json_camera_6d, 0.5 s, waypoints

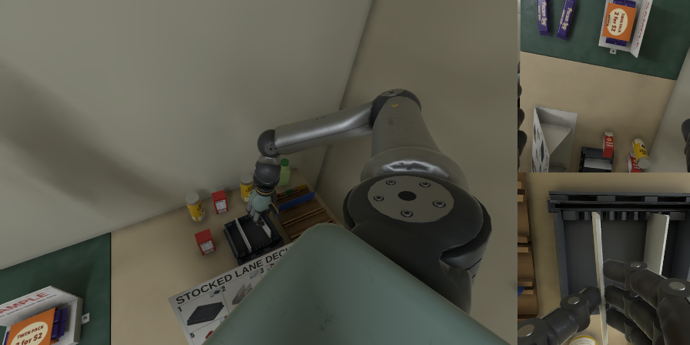R 8 157 773, -8 71 70, -84 33 -43, 0, tips 0 -10 145, 23 7 146, 0 6 147, -23 6 147. L -518 126 265, 0 67 74, -51 -63 58, 126, tips 0 76 145, 23 -74 147, 0 -74 147, -23 -74 147. Base. Head -46 47. Camera 799, 0 -68 -74
{"right": {"position": [0.008, 0.157, 0.773], "rotation": [0.531, 0.622, -0.576, -0.844, 0.326, -0.425], "gripper": 0.000, "thumb": [0.000, -0.010, 0.145], "index": [0.023, 0.007, 0.146], "middle": [0.000, 0.006, 0.147], "ring": [-0.023, 0.006, 0.147]}, "left": {"position": [-0.518, 0.126, 0.265], "rotation": [-0.858, 0.380, -0.345, -0.514, -0.632, 0.580], "gripper": 0.126, "thumb": [0.000, 0.076, 0.145], "index": [0.023, -0.074, 0.147], "middle": [0.000, -0.074, 0.147], "ring": [-0.023, -0.074, 0.147]}, "base": [0.000, 0.000, 0.000], "head": [-0.798, 0.827]}

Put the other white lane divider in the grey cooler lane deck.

{"right": {"position": [-0.004, 0.164, 0.780], "rotation": [0.455, 0.656, -0.603, -0.886, 0.265, -0.380], "gripper": 0.000, "thumb": [0.000, 0.005, 0.138], "index": [0.023, 0.001, 0.144], "middle": [0.000, -0.003, 0.143], "ring": [-0.023, -0.001, 0.144]}, "left": {"position": [-0.517, 0.126, 0.266], "rotation": [-0.858, 0.380, -0.345, -0.513, -0.632, 0.581], "gripper": 0.126, "thumb": [0.000, 0.076, 0.145], "index": [0.023, -0.074, 0.147], "middle": [0.000, -0.074, 0.147], "ring": [-0.023, -0.074, 0.147]}, "base": [0.000, 0.000, 0.000], "head": [-0.797, 0.827]}
